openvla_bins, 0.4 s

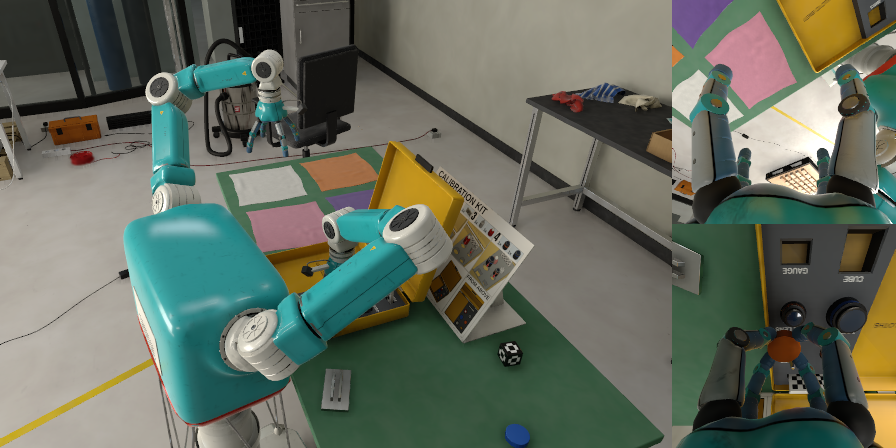R 16 179 1247, 1 83 56, 41 -51 75, 29, tips 0 -20 123, 21 0 123, 0 22 123, -22 0 123. L -173 -225 1402, 1 83 56, 52 47 -71, 126, tips 0 73 123, 73 0 123, 0 -73 123, -73 0 123. Base. Camera 952, -1 -83 -56

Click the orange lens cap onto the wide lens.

119 140 144 128 128 128 30 128 128 128 128 128 128 128 128 128 128 128 128 128 128 128 128 128 128 255 128 128 128 128 128 128 128 128 128 128 128 128 128 128 128
